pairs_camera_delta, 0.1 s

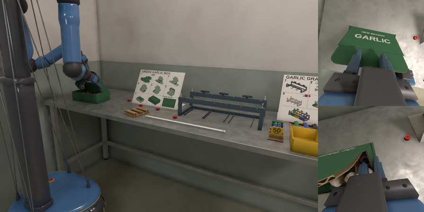R -459 -153 1634, 33 42 85, 89 16 -43, 18. L -569 -273 1639, 17 77 62, 91 12 -41, 50. Base. Camera 435, 1 -96 -27

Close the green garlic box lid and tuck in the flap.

R: position x=-12 y=-15 z=-32 rotation rx=+0.1 ry=+0.1 rz=+0.0 grip=-1 | L: position x=+0 y=+0 z=-1
